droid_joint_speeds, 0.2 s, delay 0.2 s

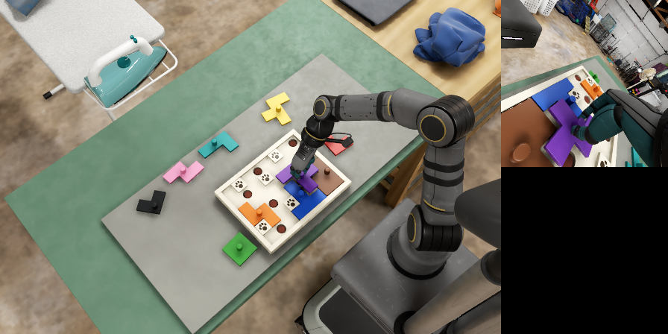R joints 43 27 43 114 23 53 -112, 408 67 74, 0 -1 -100, -8 100 -1, 5, tips 14 26 104, 14 49 105, 6 38 53. Torso joints 563. Base. Camera 4 559 1323, 36 -29 -89, -66 -75 -3

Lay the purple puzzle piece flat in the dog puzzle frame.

[-0.01, 0.06, -0.02, 0.02, -0.01, -0.06, -0.04, 1.00, 0.000, 0.000, 0.000, 0.000, 0.000, 0.000, 0.000, 0.000, 0.000, 0.000, 0.000, 0.000, 0.00]
